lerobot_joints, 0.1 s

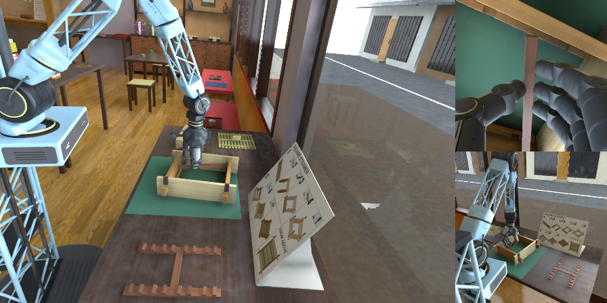R joints 8 38 20 120 -23 25 -65, 605 91 78, -1 4 -100, -6 100 4, 8, tips 0 -19 175, 30 12 177, 0 12 178, -30 12 178. Torso joints 544. Camera 479 -937 663, 23 86 -45, 97 -21 9
{"j1.pos": 8.3, "j2.pos": 38.1, "j3.pos": 19.9, "j4.pos": 120.3, "j5.pos": -23.4, "j6.pos": 25.3, "j7.pos": -64.7, "grip.pos": 5, "thumb_x.pos": 0.0, "thumb_y.pos": -18.8, "thumb_z.pos": 174.9, "index_x.pos": 30.3, "index_y.pos": 12.3, "index_z.pos": 177.4, "middle_x.pos": 0.0, "middle_y.pos": 12.3, "middle_z.pos": 177.6, "ring_x.pos": -30.3, "ring_y.pos": 12.3, "ring_z.pos": 177.7, "t1.pos": 544.0}

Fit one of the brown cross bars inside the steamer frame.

{"j1.pos": 7.6, "j2.pos": 38.7, "j3.pos": 19.2, "j4.pos": 120.5, "j5.pos": -22.0, "j6.pos": 23.4, "j7.pos": -61.9, "grip.pos": 0, "thumb_x.pos": 0.0, "thumb_y.pos": 7.5, "thumb_z.pos": 161.9, "index_x.pos": 30.3, "index_y.pos": -0.8, "index_z.pos": 171.6, "middle_x.pos": 0.0, "middle_y.pos": -0.8, "middle_z.pos": 171.7, "ring_x.pos": -30.3, "ring_y.pos": -0.8, "ring_z.pos": 171.8, "t1.pos": 544.1}
